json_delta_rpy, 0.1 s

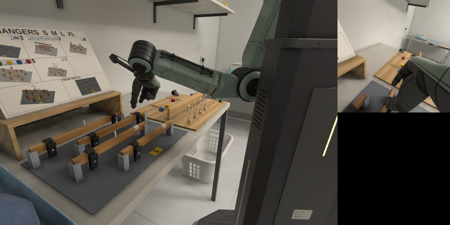R 171 480 117, 23 35 -91, 93 -37 9, 19, tips 20 29 149, 20 83 150, 8 52 87, -13 49 79. Base. Camera -544 335 346, 93 3 -36, 3 -100 2

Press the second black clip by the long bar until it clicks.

{"arm": {"position": {"x": 2.2, "y": 0.2, "z": 0.0}, "rotation": {"roll": -2.9, "pitch": 0.5, "yaw": 2.9}}}
